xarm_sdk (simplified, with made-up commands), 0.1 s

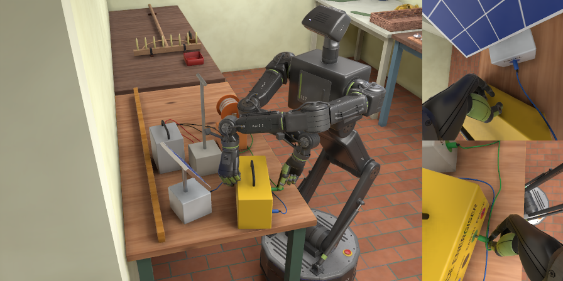R 396 122 875, 71 18 -68, -47 -61 -64, 0, tips 12 42 124, 16 57 126, 6 44 66, -9 40 58, -21 40 53. L 551 36 940, -47 1 -88, -83 -36 43, 9, tips 24 -32 122, 15 -68 125, 6 -44 75, -10 -40 66, -21 -39 60. Base. Camera 1345 998 1891, -50 -69 -53, -80 60 -3
right.set_servo_cartesian([396.1, 122.3, 875.1, -136.7, -20.2, -55.5])
right.set_gripper_position(0)
right.move_thumb(12.0, 42.1, 124.1)
right.move_index(15.9, 56.5, 126.0)
right.move_middle(6.2, 44.0, 65.5)
right.move_ring(-9.5, 40.3, 58.2)
right.move_little(-21.3, 40.4, 52.9)
left.set_servo_cartesian([551.2, 35.7, 939.6, 154.0, 10.1, -71.4])
left.set_gripper_position(79)
left.move_thumb(23.9, -32.1, 122.3)
left.move_index(14.8, -68.1, 125.1)
left.move_middle(6.2, -43.8, 74.6)
left.move_ring(-10.0, -40.2, 66.2)
left.move_little(-21.4, -39.3, 59.6)
base.move(0.0, 0.0, 0.0)

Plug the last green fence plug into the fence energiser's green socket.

right.set_servo_cartesian([410.7, 111.5, 873.1, -136.5, -21.1, -56.2])
right.move_thumb(21.2, 83.7, 98.5)
right.move_index(25.8, 12.6, 97.1)
right.move_middle(6.2, 44.0, 63.3)
right.move_ring(-9.6, 40.8, 57.4)
right.move_little(-21.2, 41.3, 51.6)
left.set_servo_cartesian([545.2, 40.9, 936.1, 153.7, 10.7, -71.7])
left.set_gripper_position(169)
left.move_thumb(11.2, -21.4, 124.9)
left.move_index(14.6, -68.4, 125.0)
left.move_middle(6.1, -43.0, 74.5)
left.move_ring(-10.0, -40.2, 66.8)
left.move_little(-20.6, -39.3, 59.2)
base.move(0.0, -0.1, 0.0)
